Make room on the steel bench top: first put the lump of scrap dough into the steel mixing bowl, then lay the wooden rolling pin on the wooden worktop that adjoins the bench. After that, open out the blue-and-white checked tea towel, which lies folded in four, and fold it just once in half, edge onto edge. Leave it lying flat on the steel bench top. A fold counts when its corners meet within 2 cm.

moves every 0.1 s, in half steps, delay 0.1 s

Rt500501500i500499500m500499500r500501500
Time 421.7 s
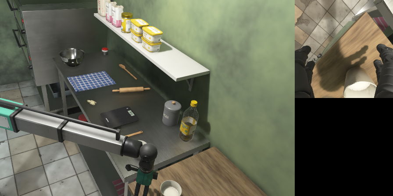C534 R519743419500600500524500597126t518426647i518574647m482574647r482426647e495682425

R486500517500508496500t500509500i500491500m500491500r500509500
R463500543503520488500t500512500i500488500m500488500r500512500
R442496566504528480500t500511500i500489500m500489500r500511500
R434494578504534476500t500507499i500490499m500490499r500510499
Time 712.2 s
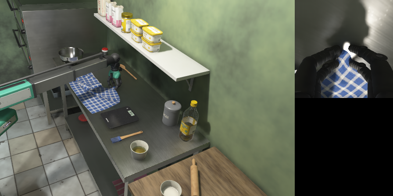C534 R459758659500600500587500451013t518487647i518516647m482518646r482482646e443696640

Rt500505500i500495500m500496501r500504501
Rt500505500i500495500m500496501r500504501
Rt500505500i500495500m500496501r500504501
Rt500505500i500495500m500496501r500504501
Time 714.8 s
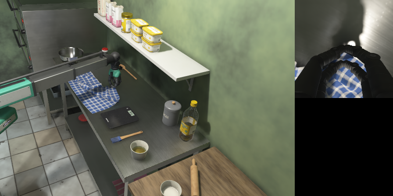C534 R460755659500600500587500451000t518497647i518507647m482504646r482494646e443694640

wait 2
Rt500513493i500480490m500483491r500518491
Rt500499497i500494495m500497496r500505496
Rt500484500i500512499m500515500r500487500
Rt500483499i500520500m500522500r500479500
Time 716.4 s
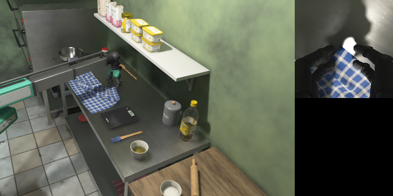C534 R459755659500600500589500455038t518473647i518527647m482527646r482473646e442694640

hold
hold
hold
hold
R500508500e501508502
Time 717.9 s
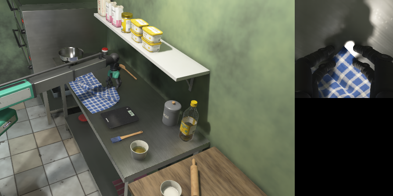C534 R458758659500600500592500460033t518476647i518525647m482525646r482475646e442696640

Rt500506500i500495500m500496501r500504501
Rt500506500i500495500m500496501r500504501
Rt500506500i500495500m500496501r500504501
Rt500506500i500495500m500496501r500504501
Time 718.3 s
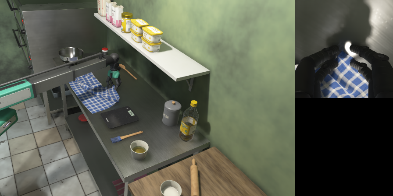C534 R458758659500600500592500461019t518484647i518519647m482520646r482481646e442696640

Rt500506500i500495500m500496501r500504501
Rt500506499i500495500m500496500r500504500
Rt500506500i500495500m500496500r500504500
Rt500505500i500495500m500496501r500504501
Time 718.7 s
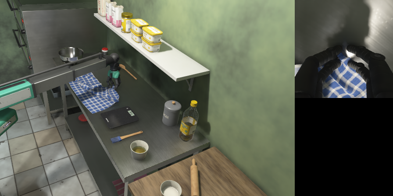C534 R458758659500600500592500461006t518491647i518513647m482515646r482486646e442696640

Rt500505500i500495500
Rt500505500i500495500m500496501r500504501
Rt500505500i500495500m500496501r500504501
Ri500494499m500496500r500504500
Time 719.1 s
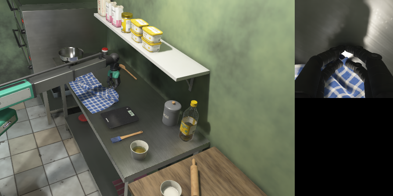C534 R458758659500600500592500461000t518496647i518509647m482510646r482491646e442696640

Ri500493499m500495500r500505500
Ri500492499m500495500r500505500
Rm500494500r500501500
Ri500491499m500500499
Rt500509496i500489495m500492496r500509496
Rt500515492i500482490m500485492r500517492
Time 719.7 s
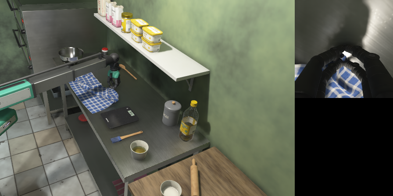C534 R458757659501600501592500460000t518496648i518508648m482506647r482493647e442696640

Rt500518490i500476487m500480489r500521489
hold
hold
R501502502498498501500i500477488
hold
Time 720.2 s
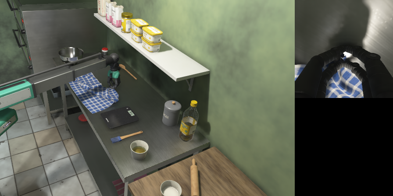C534 R458758659500600501592500461000t518498647i518508647m482505646r482495646e441696640

R501500502
R501494502
R501492502
Rm500481490
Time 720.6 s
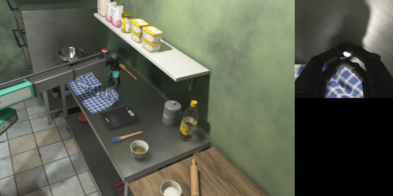C534 R458757659500600500592500461000t518498647i518508647m482505646r482495646e442696640

R500498500
hold
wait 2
R497500499511494495500t500515492r500519490
R497496497524488489500t500506495i500487493m500491494r500509494
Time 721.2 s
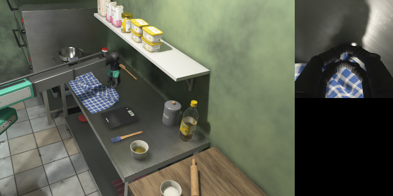C534 R458756659500600500592500461000t518498647i518508647m482505646r482495646e442695640

R495492494531482486500t500489499i500505498m500507499r500492499
R494488496532476483500t500484499i500516499m500518500r500482500
R492486497526468486500t500482501i500517501m500518502r500483502
R491486500520462491500
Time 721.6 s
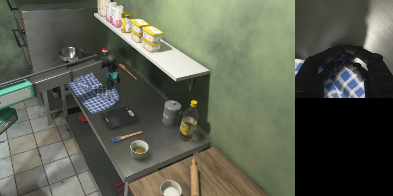C534 R457755659508597521597497474008t518488646i518512645m482511645r482488645e435695627

R492488501517460494500t500494500
R490488502516458493500r500498500
R490488502516458491500
R490488502516460491500
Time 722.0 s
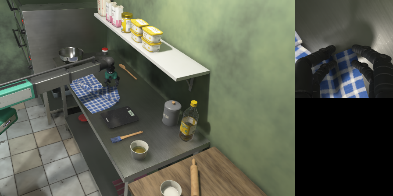C534 R455752660505593537600493504032t518476647i518524647m482524647r482477647e434695619

R492488501514464492500
R492490501512470492500
R496494500506482495500
R500498500
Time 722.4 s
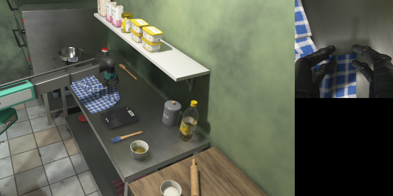C534 R453749660500588547594484530032t518476646i518524647m482524647r482476647e435695614

hold
hold
R505510502488504503500
R513520505476508504500
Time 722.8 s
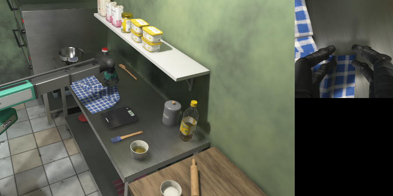C534 R453749660499588548593483532032t518476646i518524647m482524647r482476647e436695613

R518526510469510503500
R516524510464510503500
R510522508461508502500
R508516507462506499500
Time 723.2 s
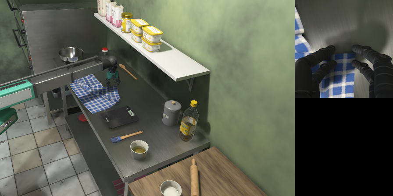C534 R456754661499596528596493528032t518476646i518524647m482524647r482476647e439695626

R502508505466502498500
R500504504471500500500
R499500503485500500500
R500500500496500500500
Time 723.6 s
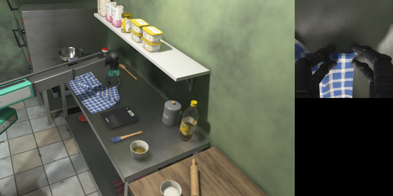C534 R457756662500600502596499527032t518476646i518524647m482524647r482476647e441695642

R499500498
hold
hold
R500504500
R500510500
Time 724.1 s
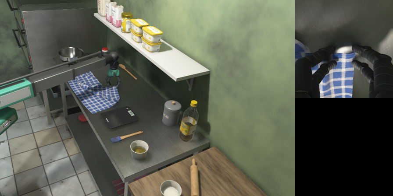C534 R457756662500600500596500527032t518476646i518524647m482524647r482476647e441695643

R500510500
hold
hold
hold
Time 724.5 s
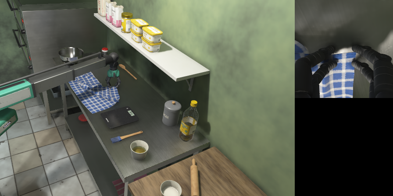C534 R457758662500600500596500527032t518476646i518524647m482524646r482477646e440696643

Rt500505500i500495500m500496500r500504501
hold
Rt500505500i500495500
Rt500505500i500495500m500496501r500504501
Rt500505500i500495500r500504501
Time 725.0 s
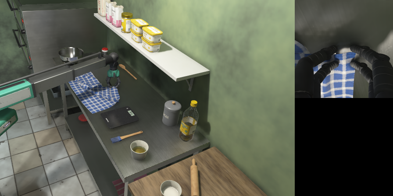C534 R457758662500600500596500527024t518481646i518520647m482521646r482481646e440696643

Rt500505500i500495500m500496501
Rt500505500i500495500m500496501r500504501
Rt500505500i500495500m500496501r500504501
Rt500505500i500495500m500496501r500504501
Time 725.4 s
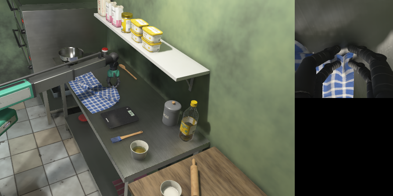C534 R457758662500600500596500527012t518487646i518515647m482515646r482486646e440696643

Rt500505500i500495500m500496500r500504500
Rt500505500i500495500m500496500r500504500
Rt500504500i500495500m500496501r500503501
Rt500504500i500495500r500503501
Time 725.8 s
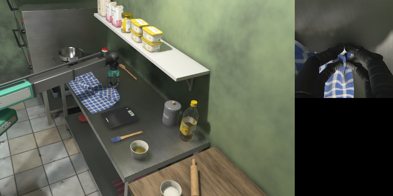C534 R457758662500600500596500527000t518494646i518509646m482510646r482492646e440696643

Rt500505500i500495500m500501500r500499500
Ri500494500
Ri500493499
Ri500492499
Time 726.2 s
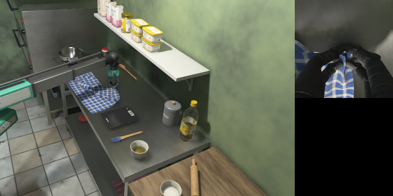C534 R457757662500600500596500527000t518496648i518508648m482510646r482491646e441696643

Rt500505498i500494497m500497499r500503499
Rt500510495i500486494m500489496r500510496
Rt500515492i500479489m500483492r500517492
Rt501516491i500477488m500482491r500518491
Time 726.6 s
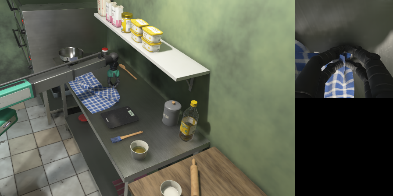C534 R457758662500600501596500527000t518496647i518508647m482509646r482492646e441696642

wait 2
Rt500515492
hold
R499502498504498498500
R498500490514496496500
R495498480525492493500
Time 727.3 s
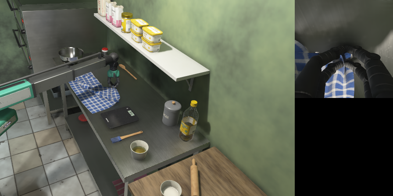C534 R457758662501600502596499527000t518497647i518507647m482508645r482493645e440696641

R495490474535490491500m500483492
R495482469541488488500
R494474468542488485500
R492466468542490485500
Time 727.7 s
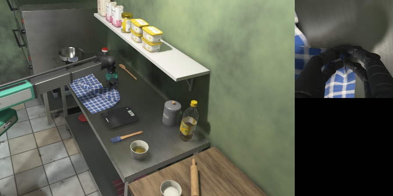C534 R456756657506596527594485532000t518497647i518507647m482508645r482493645e435697623

R493462470541490484500
R493456470539488484500
R492450468539488484500
R491448460537484485500
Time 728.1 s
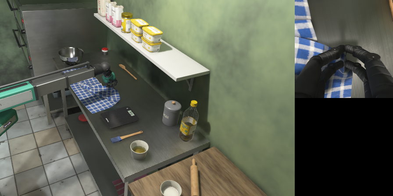C534 R454747651513582555588464532000t518497647i518507647m482508645r482493645e428696600

R488450449534478487500
R485452443530472489500
R483454439527468488500
R482458436525464487500
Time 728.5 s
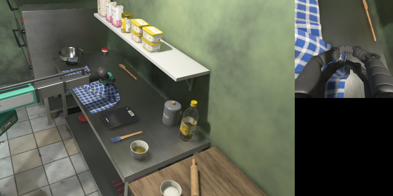C534 R452735641510563577578447534000t518497647i518507647m482508645r482493645e426696579

R480464432522464486500
R481472429517464484500
R478482427511462482500
R478492427506462480500
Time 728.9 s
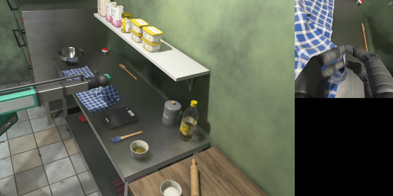C534 R447727626494550586561433543000t518497647i518507647m482508645r482493645e430696560

R477502429503464477500
R476512436499466474500
R474522444494466472500
R474530448491468471500
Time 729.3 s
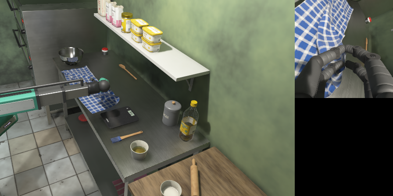C534 R441727610479550584534423554000t518497647i518507647m482508645r482493645e432696547

R475532450489470472500
R477536453487470471500
R478540457484470470500
R478540462482470471500
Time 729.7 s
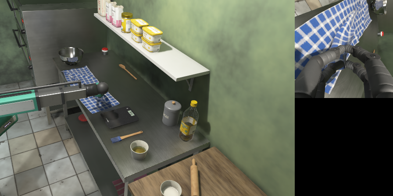C534 R435734599472562574502424564000t518497647i518507647m482508645r482493645e430696542

R477540464481472473500
R480536470482474475500
R484530474485478481500
R490520483490484487500
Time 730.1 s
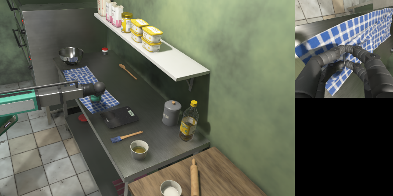C534 R431743590472576559472435571000t518497647i518507647m482508645r482493645e425696543

hold
hold
hold
hold
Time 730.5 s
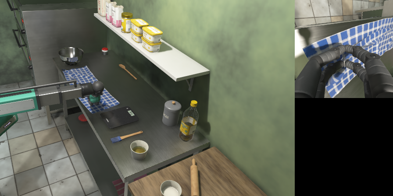C534 R429746588473580553463440571000t518497647i518507647m482508645r482493645e424696543

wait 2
R494508492494496496500
R489516485490492492500
R485518482486490489500
R486520480483490488500
R487522482481488487500
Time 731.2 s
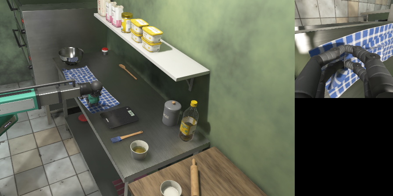C534 R427749585475585546457447573000t518497647i518507647m482508645r482493645e421696545

R489522485481488487500
R492522488481488487500
R495518489481490487500
hold
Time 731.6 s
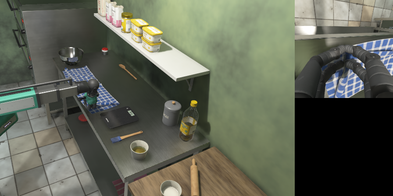C534 R425754581480593531445463575000t518497647i518507647m482508645r482493646e416696549

hold
hold
hold
hold
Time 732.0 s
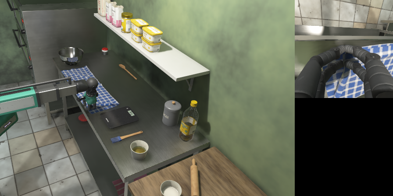C534 R425755580483595527443468576000t518497647i518507647m482508645r482493646e414696551

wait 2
R500496500
R500490500e499490503
R500490500e499488503
R500494500e499494503
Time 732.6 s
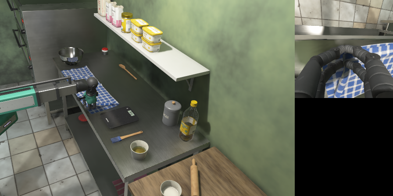C534 R425753580483595527443468576000t518497647i518507647m482508645r482493646e414695551

hold
hold
hold
R501508502490500493500
R500512504479500488500
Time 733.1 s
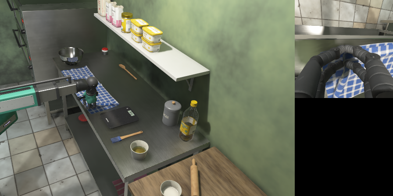C534 R425753580484595526442470576000t518497647i518507647m482508645r482493646e414695551

R498512505476500485500
R500510504475500483500
R500508504477500484500
R498504505481500487500
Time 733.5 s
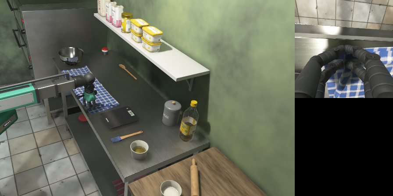C534 R425756581495600507440491580000t518497647i518507647m482508645r482493646e409695560

R499500503488500492500
hold
R502500499
hold
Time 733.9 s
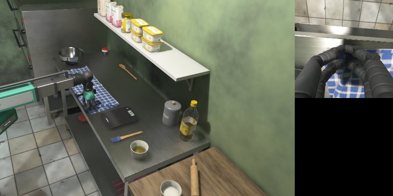C534 R425756581500600500440500580000t518497647i518507647m482508645r482493646e406695565

Ri500478489
Rt500508495i500486492m500490495r500511494
Rt500494499i500500498m500502500r500498499
Rt500485500i500511499m500510501r500490501
Rt500486500i500512500m500511501r500488501
Ri500510501m500509501
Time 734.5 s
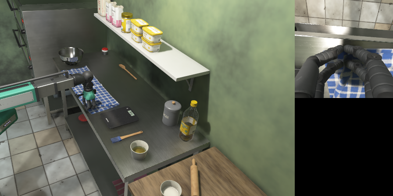C534 R425756581500600500440500580003t518490646i518509646m482511645r482490645e406695565

Rr500496501
hold
hold
hold
R509500487
